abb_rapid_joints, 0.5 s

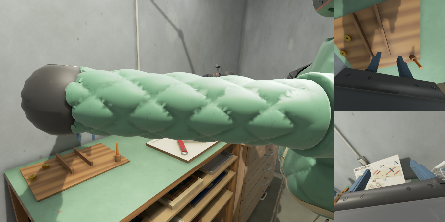R joints -28 56 47 126 49 -34 -146, 624 -667 1182, 100 -3 -7, -5 -97 -23, 110. L joints 95 26 -100 79 -84 83 2, 913 71 1004, -1 1 -100, -77 -63 0, 44. Torso joints 691. Camera 308 676 1345, 35 -89 -28, -93 -37 0
T_ROB_R: MoveAbsJ [-28.2,56.1,46.9,126.5,49.1,-33.5,-146.2], vmax, fine, tool0;
T_ROB_R: g_MoveTo 110.0;
T_ROB_L: MoveAbsJ [94.6,25.6,-99.9,78.6,-84.4,83.3,1.5], vmax, fine, tool0;
T_ROB_L: g_MoveTo 44.1;
Set_torso [691.3];

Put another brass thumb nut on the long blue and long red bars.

T_ROB_R: MoveAbsJ [-28.3,56.1,46.9,126.5,49.2,-33.5,-146.2], vmax, fine, tool0;
T_ROB_L: MoveAbsJ [92.7,23.4,-99.9,60.5,-83.5,83.4,14.9], vmax, fine, tool0;
